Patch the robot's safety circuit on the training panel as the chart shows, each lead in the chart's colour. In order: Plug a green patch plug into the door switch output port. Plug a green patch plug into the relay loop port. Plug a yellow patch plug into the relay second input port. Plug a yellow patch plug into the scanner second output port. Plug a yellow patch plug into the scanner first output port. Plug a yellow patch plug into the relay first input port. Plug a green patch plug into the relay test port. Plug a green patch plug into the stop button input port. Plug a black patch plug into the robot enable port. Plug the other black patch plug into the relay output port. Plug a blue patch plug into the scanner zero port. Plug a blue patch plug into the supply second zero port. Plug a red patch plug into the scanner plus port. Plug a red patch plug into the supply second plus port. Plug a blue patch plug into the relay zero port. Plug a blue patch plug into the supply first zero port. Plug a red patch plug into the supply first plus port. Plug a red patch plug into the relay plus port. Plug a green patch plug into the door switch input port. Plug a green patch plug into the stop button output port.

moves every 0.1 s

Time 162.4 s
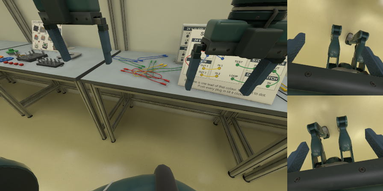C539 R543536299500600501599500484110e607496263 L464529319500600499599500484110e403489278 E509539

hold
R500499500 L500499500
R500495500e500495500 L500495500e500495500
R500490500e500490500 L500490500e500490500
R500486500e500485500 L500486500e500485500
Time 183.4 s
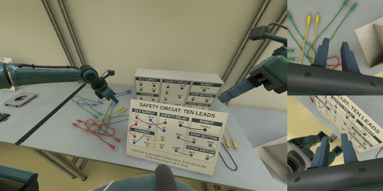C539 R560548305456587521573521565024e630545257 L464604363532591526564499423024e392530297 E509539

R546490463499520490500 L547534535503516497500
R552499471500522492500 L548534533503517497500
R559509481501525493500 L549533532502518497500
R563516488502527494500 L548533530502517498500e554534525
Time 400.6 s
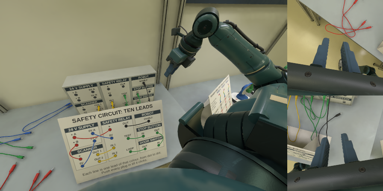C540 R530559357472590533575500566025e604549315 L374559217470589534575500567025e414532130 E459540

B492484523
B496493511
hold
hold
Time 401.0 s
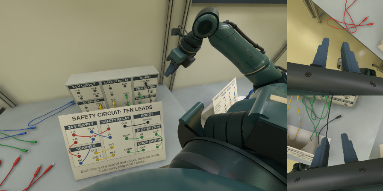C540 R530559357472590533575500566025e604550315 L374559217470589534575500567025e414532130 E459540

hold
hold
hold
hold
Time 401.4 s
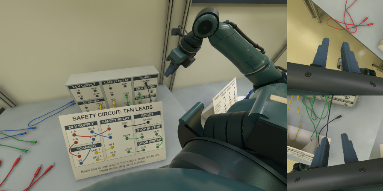C540 R530559357472590533575500566025e604549315 L374559217470589534575500567025e414532130 E459540

R504505498500498500500
R510511495499496500500
R521522490499493499500
R530531486498489498500
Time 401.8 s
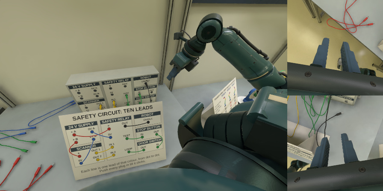C540 R534564354470590531571500570025e607555309 L374560217470589534575500567025e414532130 E459540

R537540483498486498500e514537452
R541545481497484498500e511538445
R542547480497483497500e511525441
R540545481498485496500e509511444
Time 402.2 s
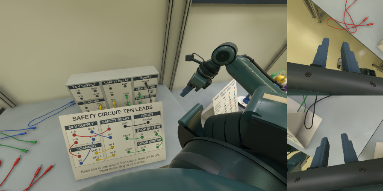C540 R551583347467592520554500584025e613569286 L374560217470589534575500567025e414532130 E459540

R533537489498493496500e504504462
R523529500497502495500e502500483
R509519513495513493500e502492510
R498511522494523492500e501486531
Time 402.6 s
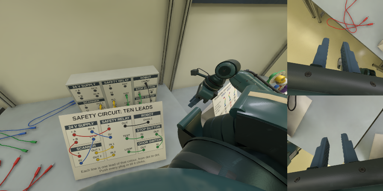C540 R561596346474595516555501583025e614569278 L374559217470589534575500567025e414532130 E459540

R491505528494529492500e498481544
R488503529493531492500e494478550
R487502530492531493500e489476552
R487502529491532494500
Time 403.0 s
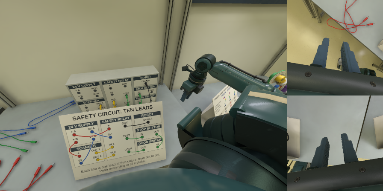C540 R557598358492599512586500552025e612559299 L374559217470589534575500567025e414532130 E459540

R487502529491532496500
R485502528491532497500
R483503527492531498500
R479506525494530499500
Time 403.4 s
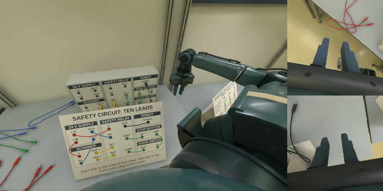C540 R550599370500600500600500507025e603548317 L374560217470589534575500567025e414532130 E459540

R472514520501528500500
R465521515509526499500
R458529509516523496500
R452534504521520493500
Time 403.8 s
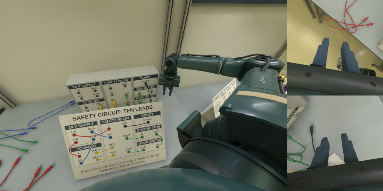C540 R536608378505600509595498468025e592541329 L374560217470589534575500567025e414532130 E459540

R450537501523519491500e454495534
R452537500522517491500
R461537500517514492500
R472534500512510494500
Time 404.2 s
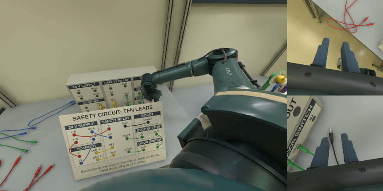C540 R517623378523591534583499444025e569541343 L374560217470589534575500567025e414532130 E459540

R483527500507505496500
R493518499503502498500
R499509499
hold
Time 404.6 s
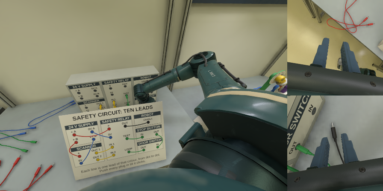C540 R512632378529588538580500440025e559544346 L374560217470589534575500567025e414532130 E459540

hold
hold
R500500500
hold
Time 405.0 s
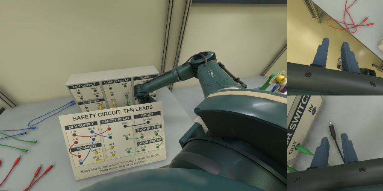C540 R512632378528588538580500440025e559544346 L374560217470589534575500567025e414532130 E459540

hold
hold
hold
hold
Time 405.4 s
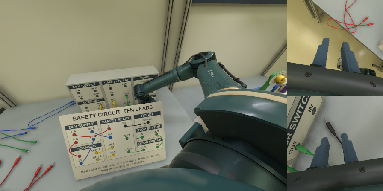C540 R512632378528588538580500440025e559544345 L374560217470589534575500567025e414532130 E459540

hold
hold
hold
R497495499
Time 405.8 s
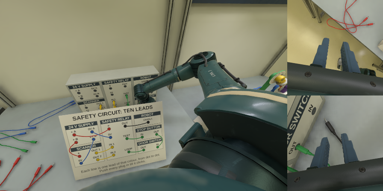C540 R512632378528588538580500440025e559544345 L374560217470589534575500567025e414532130 E459540

R492487496
R484475493499501501500e494488501 Le500500500
R478464489498501501500
R472454486498501501500
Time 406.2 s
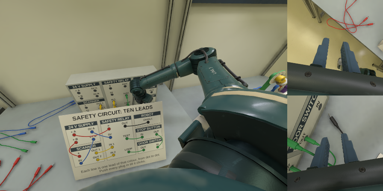C540 R506622375528589537580500440025e557540346 L374559217470589534575500567025e414532130 E459540

R468449484498501501500
R467446484498502502500e482478501
R467446484497502502500e479476500
R468447485e478477499
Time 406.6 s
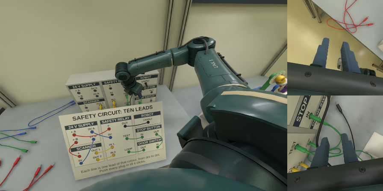C540 R492599368526591533578501438025e551531346 L374560217470589534575500567025e414532130 E459540

R473449486498500501500e480480498
R487457491498499501500e494483497
R506467498499497501500e511487496
R529479506500494500500
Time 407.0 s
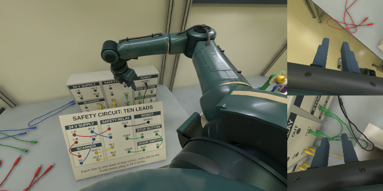C540 R487580364524592532580500439025e548524345 L374560217470589534575500567025e414532130 E459540

R547489513500491500500
R557495517500490499500
R561496518501490499500
R562497517501490499500
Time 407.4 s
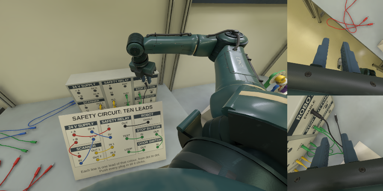C540 R509577370519591536587500451025e573528340 L374559217470589534575500567025e414532130 E459540

R563497517501490499500
R563497518501489499500
R560498518501489499500
R548505516502491499500
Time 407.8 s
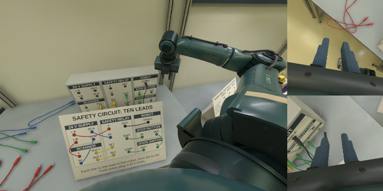C540 R536576378514591540594500466025e595540326 L374559217470589534575500567025e414532130 E459540

R533513513502493499500
R510526510502495499500
R489538507503497499500
R473547505503498499500
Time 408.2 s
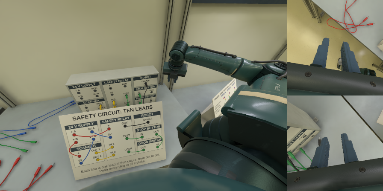C540 R542586383512589544596500474025e600544321 L374559217470589534575500567025e414532130 E459540

R465551503503499499500
R462553503503499499500e468489529
R462554503503499500500e463492530
R463554502503499500500
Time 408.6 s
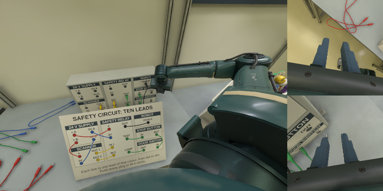C540 R527609384513587548597500475025e588541333 L374560217470589534575500567025e414532130 E459540

R467552501
R474546500502499500500
R483538500
R491526501
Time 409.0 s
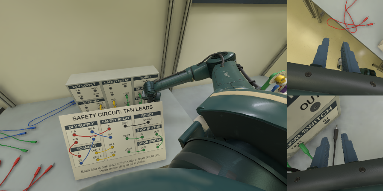C540 R516629385513585551597499476025e572544341 L374559217470589534575500567025e414532130 E459540

R496515500e494509502
R499506500e499507500
hold
hold
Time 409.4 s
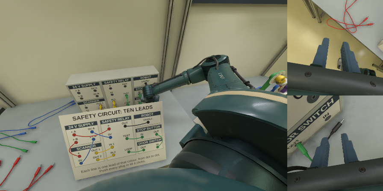C540 R515633385513585551597500477025e570546342 L374560217470589534575500567025e414532130 E459540

hold
hold
hold
hold
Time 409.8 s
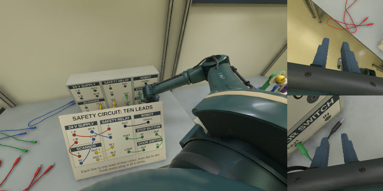C540 R515632385512585551597500477025e570546342 L374560217470589534575500567025e414532130 E459540

R499501500501497500475
R499502501502493500500
R498503503503488500500
R496504504504482500500
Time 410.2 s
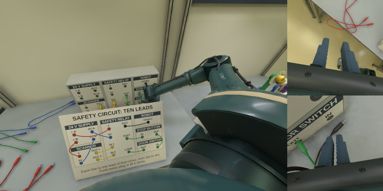C540 R515633386507584554599500486002e572547341 L374560217470589534575500567025e414532130 E459540

R495504504504479500500
R495504504505478501500
R495505503505477501500
R495505503505477501500
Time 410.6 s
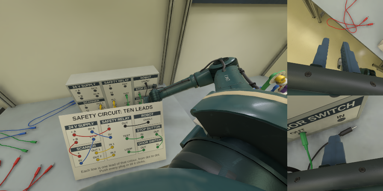C540 R513635387489580559598500519000e577547339 L374560217470589534575500567025e414532130 E459540

R494504503505478502500
R494504503505478503500
R495504502504478503500
R495504502504480503500
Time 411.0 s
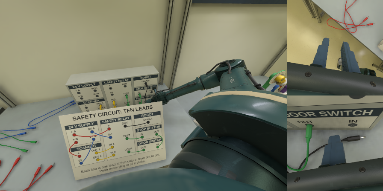C540 R510637388467575557587500550000e582548336 L374560217470589534575500567025e414532130 E459540

R497503501503486502500
R498502500502491501500
R499500501501495501500
hold
